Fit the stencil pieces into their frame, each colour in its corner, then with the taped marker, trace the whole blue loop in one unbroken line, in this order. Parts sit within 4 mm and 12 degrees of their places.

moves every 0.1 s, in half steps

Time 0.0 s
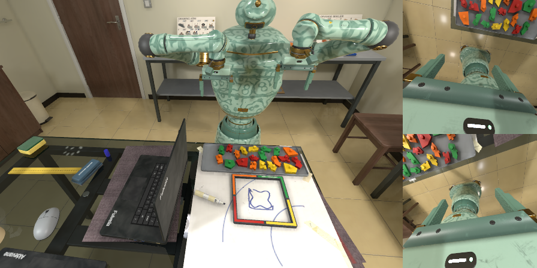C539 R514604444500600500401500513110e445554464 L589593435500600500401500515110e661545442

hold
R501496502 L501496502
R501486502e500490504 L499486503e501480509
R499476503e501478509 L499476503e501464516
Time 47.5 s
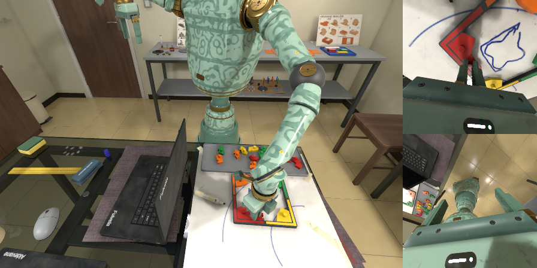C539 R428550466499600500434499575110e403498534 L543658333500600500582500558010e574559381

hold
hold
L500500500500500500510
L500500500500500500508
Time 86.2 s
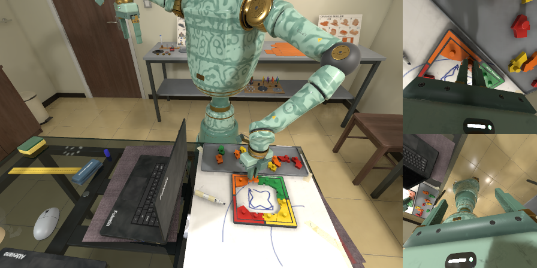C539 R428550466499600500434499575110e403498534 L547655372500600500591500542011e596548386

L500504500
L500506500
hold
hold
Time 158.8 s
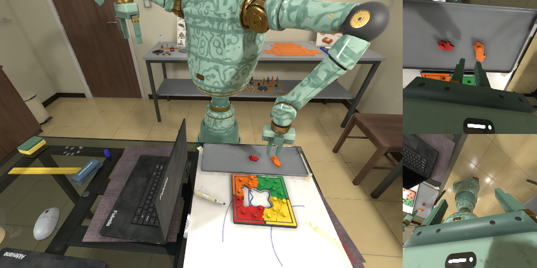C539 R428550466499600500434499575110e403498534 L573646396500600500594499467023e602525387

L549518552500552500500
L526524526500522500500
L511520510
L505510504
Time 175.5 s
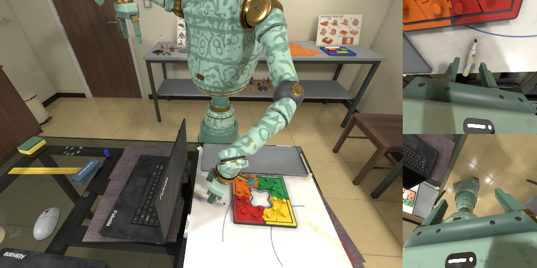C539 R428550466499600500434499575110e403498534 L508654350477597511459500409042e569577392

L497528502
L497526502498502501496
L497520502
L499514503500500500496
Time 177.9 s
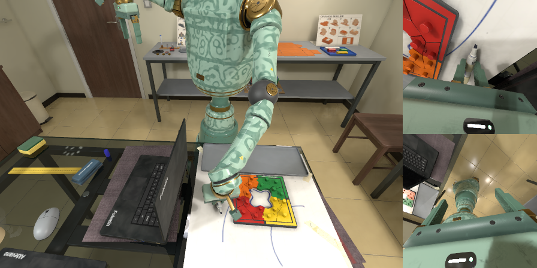C539 R428550466499600500434499575110e403498534 L512659347495596526402500482020e547574388

L500510500
L500508500
hold
hold
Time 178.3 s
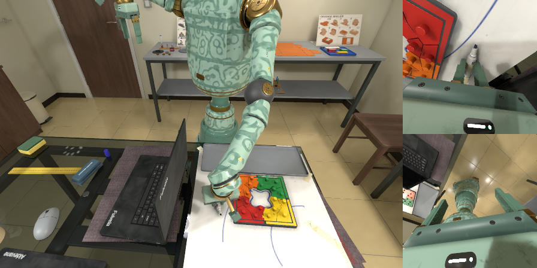C539 R428550467499600500434499575110e403498534 L512660347495596526402500482020e545574389

hold
L500504500498500501515
hold
hold
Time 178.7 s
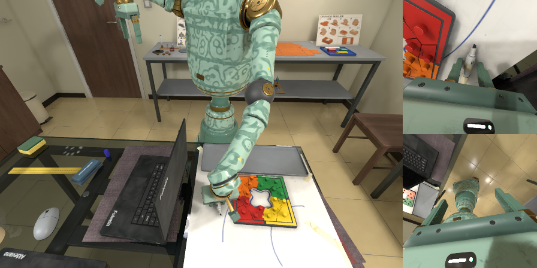C539 R428550466500600500434499575110e403498535 L512661346495597525402500482034e545574389

hold
L504498500496500498500
L504484502488500496500
L502472503474500495500
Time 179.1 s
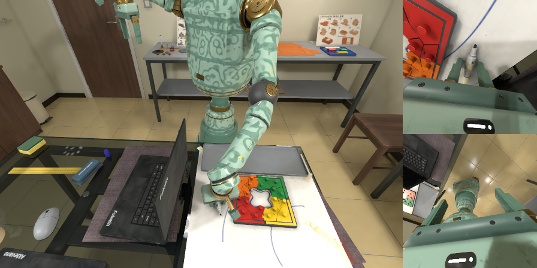C539 R428550466500600500434499575110e403498534 L512659346497598521402501482035e551575389

L503476505455500492500
L503484508442500489500
L499488510437500490511
L496488512438500491500
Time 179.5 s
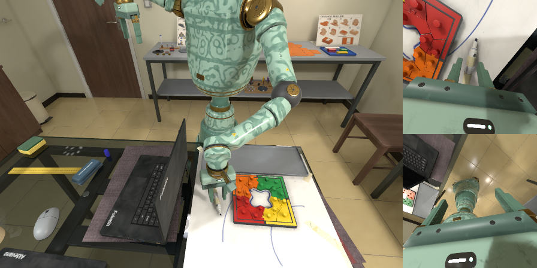C539 R428550466500600500434500575110e403498534 L512655348504598482402501482035e569577392

L495490510451500493500
L497492507471500495500
L498496501487500498500
hold
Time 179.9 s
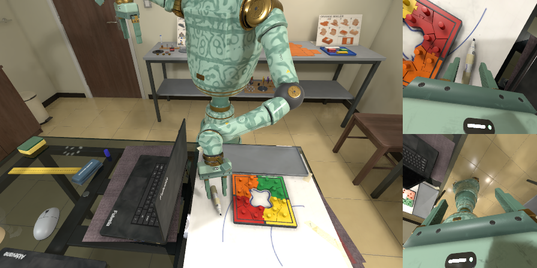C539 R428550466500600500434499575110e403498534 L512653349508591459402500482046e571579394

L501500502
hold
hold
hold
L504510491500498500496
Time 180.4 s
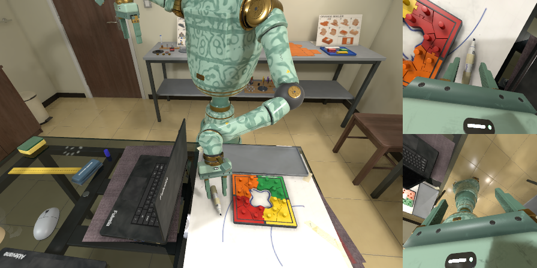C539 R428550466499600500434499575110e403498534 L512654349508591459402500482046e571579395

L506518482500496500490
L505524481
L502524485500500500496
L503520489
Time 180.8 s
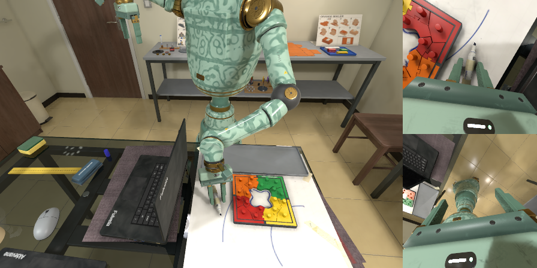C539 R428550466499600500434499575110e403498534 L513659346509591459402500480032e569580395

L502512492500500500496
hold
L500502500500500500479
hold
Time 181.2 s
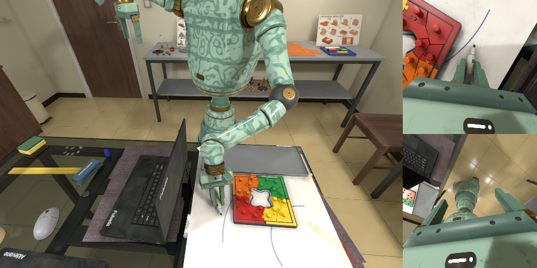C539 R428550466499600500434499575110e403498535 L513660345509591459402500480020e568581395

hold
hold
L500498500
L501482502
L505458504
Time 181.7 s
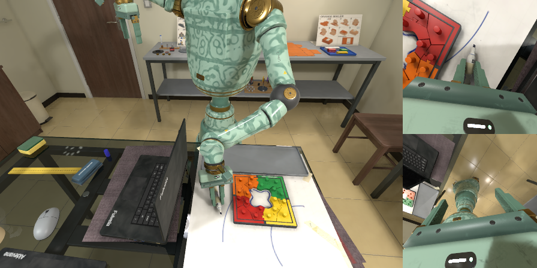C539 R428550466500600500434499575110e403498534 L513657345509591459402500480020e568580395

L516430511
L529414520503496501500
L544424536523474507500
L554446549542448514500
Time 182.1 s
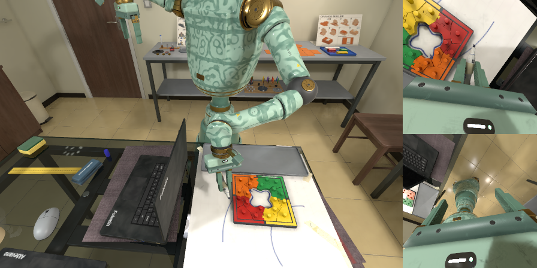C539 R428550466500600500434500575110e403498534 L520642351509595469405498468020e579574392

L549458549551436522500
L542464542554432530500
L543478528552430538500
L543490513546428544500
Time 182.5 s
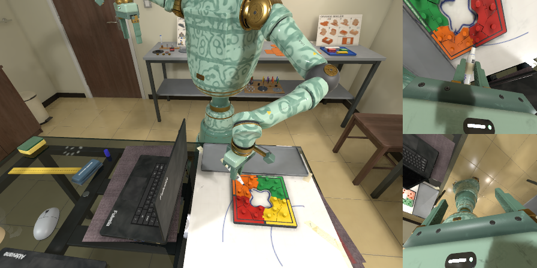C539 R428550466500600500434500575110e403498535 L529636358491599507433499426019e591564391

L542496503540428550500
L537498496532430555500
L538500489522430559500e570496560
L542500484515428562500e566538591
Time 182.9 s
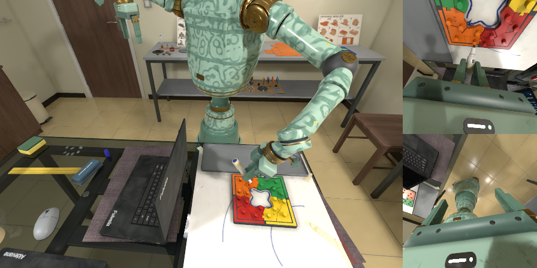C539 R428550466500600500434500575110e403498535 L537636357447584511479500402019e606557399

L549500481508428563500e554570622
L555504478498428562500
L558520476490428560500
L555536478485432556500
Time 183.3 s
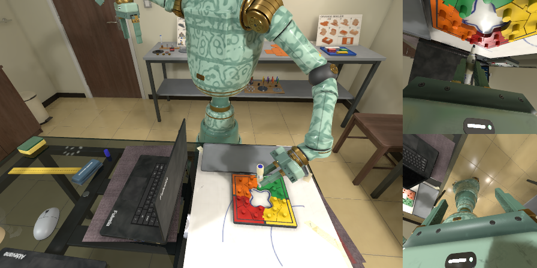C539 R428550466500600500434500575110e403498535 L548638352419552473531499405019e612575426

L535546488489456535500
L512548497496482512500
L502532499
hold
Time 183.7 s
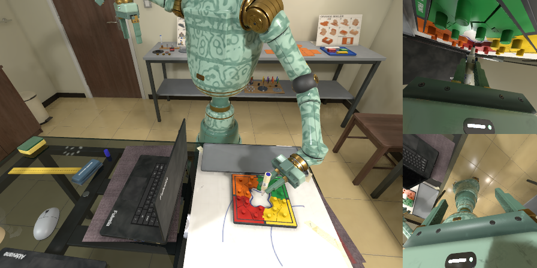C539 R428550466499600500434499575110e403498534 L552646351419542460544500410019e603587436

hold
hold
hold
hold
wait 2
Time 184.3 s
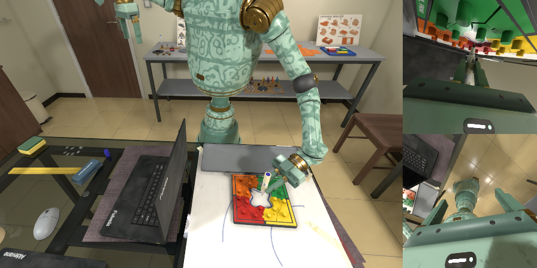C539 R428550466499600500434499575110e403498534 L552646351419543461544500410019e603587436

L490502518
L482506535
L477508542
L478512540
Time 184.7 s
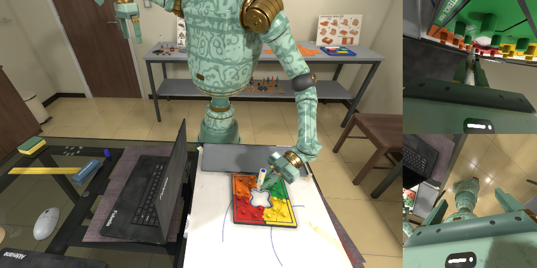C539 R428550466499600500434499575110e403498534 L548647357419543460544500410019e604587441

L485512526
L494512513
L499512503
L500510500
